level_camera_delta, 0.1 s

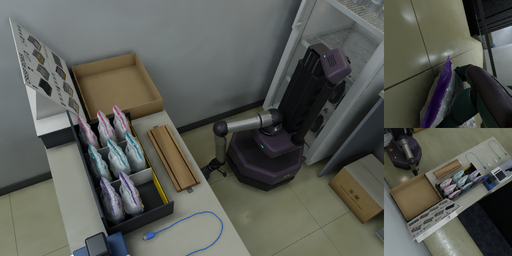R 192 1879 1056, -43 88 21, -57 -9 -81, 96, tips 15 -21 119, 21 108 123, 4 107 125, -13 107 121, -28 106 101. Base. Camera 1896, 6 77 63, 100 -8 0

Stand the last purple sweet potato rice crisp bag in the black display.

R501499501500500500500t501507504i500488503m500488501r500489501l501491505 B500500500
